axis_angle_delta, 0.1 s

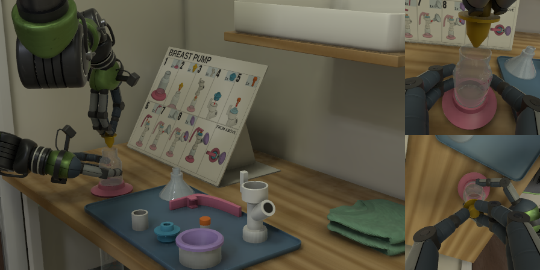R 549 131 949, 0 0 -100, -97 -23 0, 7, tips 0 -12 145, 12 11 146, -12 13 147. L 541 132 853, 92 -27 -29, -28 -96 -1, 43, tips 0 30 144, 12 -30 146, -12 -30 146. Base. Camera -460 -938 1334, 75 60 -27, 62 -79 -2

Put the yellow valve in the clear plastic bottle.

right position: 0.1 0.1 -0.5; rotation: -0.34 0.94 -0.04 0.1; gripper: 0.0; thumb: 0.0 0.8 -0.3; index: 0.0 -0.6 -0.3; middle: 0.0 -0.7 -0.2
left position: -0.1 0.0 -0.9; rotation: -0.02 1.00 0.10 0.9; gripper: 2.9; thumb: 0.0 -3.5 -1.5; index: 0.0 3.1 -1.1; middle: 0.0 3.1 -1.1
base: 0.0 0.0 0.0
